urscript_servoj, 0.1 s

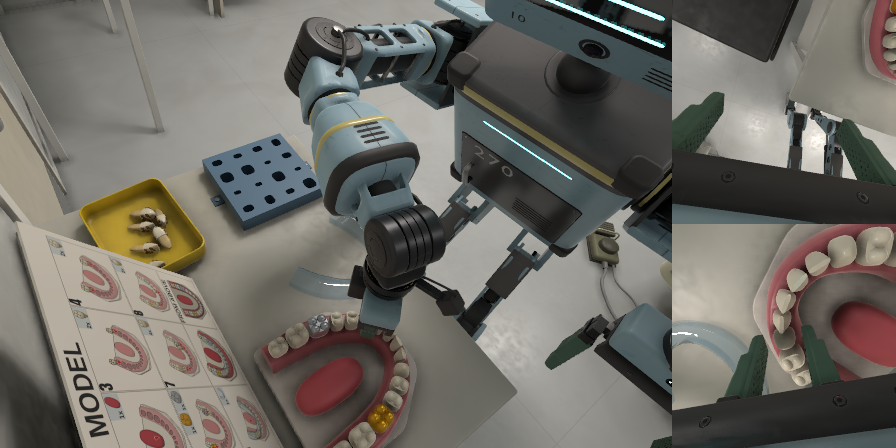R joints 135 8 -101 82 -75 83 -54, 521 14 73, 0 0 -100, 82 58 0, 34. L joints 155 52 -100 106 -65 101 -126, 462 273 224, 0 0 -100, 0 -100 0, 110. Torso joints 356. Base. Camera 788 126 644, -48 -38 -79, -73 67 12
servoj([2.3515, 0.1360, -1.7714, 1.4290, -1.3015, 1.4440, -0.9364]) # right
rq_move(176) # right
servoj([2.7092, 0.9162, -1.7494, 1.8430, -1.1381, 1.7638, -2.2048]) # left
rq_move(0) # left
set_torso([0.356])
set_base([0.000, 0.000, 0.0000])

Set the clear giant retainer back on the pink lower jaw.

servoj([2.4123, 0.1463, -1.7764, 1.4456, -1.2452, 1.4556, -0.7902]) # right
set_base([0.000, 0.000, -0.0002])
